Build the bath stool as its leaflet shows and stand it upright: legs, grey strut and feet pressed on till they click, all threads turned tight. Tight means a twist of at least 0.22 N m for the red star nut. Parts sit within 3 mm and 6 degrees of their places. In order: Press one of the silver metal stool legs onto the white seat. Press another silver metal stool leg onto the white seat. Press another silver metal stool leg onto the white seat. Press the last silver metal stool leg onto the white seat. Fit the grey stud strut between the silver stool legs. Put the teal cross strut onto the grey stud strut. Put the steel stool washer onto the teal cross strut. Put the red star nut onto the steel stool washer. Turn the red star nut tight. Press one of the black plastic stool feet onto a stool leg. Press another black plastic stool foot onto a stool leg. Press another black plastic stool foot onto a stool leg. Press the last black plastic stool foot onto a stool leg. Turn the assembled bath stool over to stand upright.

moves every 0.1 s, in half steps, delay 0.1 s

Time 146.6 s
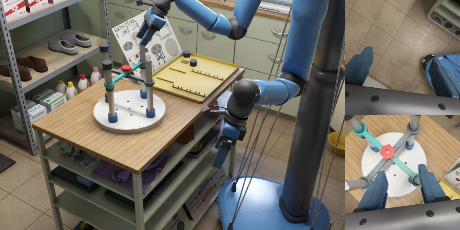C534 R467681658447584495473489596053e567672668 L533707498470595493516512598094e601677559

R556524622506528503500
R553528623504530502500
R552534621501532504500
R552540617501532504500
R555546614500532504500
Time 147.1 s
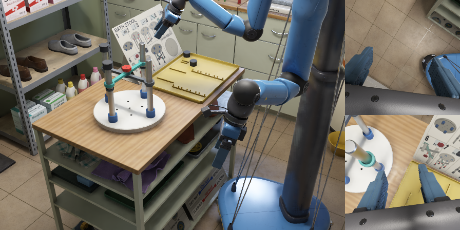C534 R482688691445583512500486599053e585676672 L533707498470595493516512598094e601677559

R555552612500532504500
R558560606498532504500
R560566600498532504500
R565572595496532501500
R568576589494530501500
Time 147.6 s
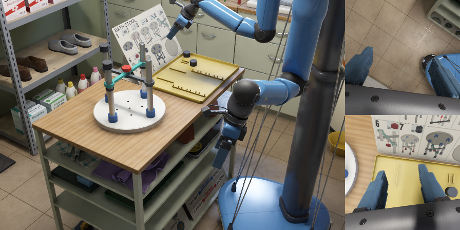C534 R498703720447581525529489595053e597677669 L533707498470595493516512598094e601677559

R568578583494530501500
R571582579494530501500
R575584576494528501500
R574582572494524499500
R565580562494522499500
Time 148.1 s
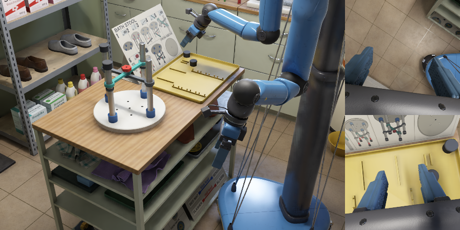C534 R517724742454582533554497584053e600677666 L533707498470595493516512598094e601677559

R552578551494518499500
R534574536496512500500
R517564524498508500500
R507538511
hold
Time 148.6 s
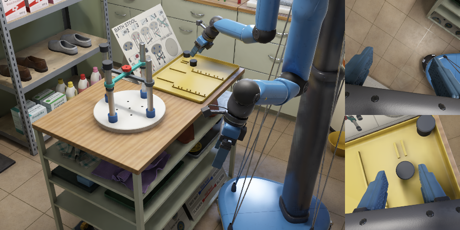C534 R528744755458584535565501576053e596677669 L533707498470595493516512598094e601677559

hold
hold
R496512501
R491526505500500498500
R489532509
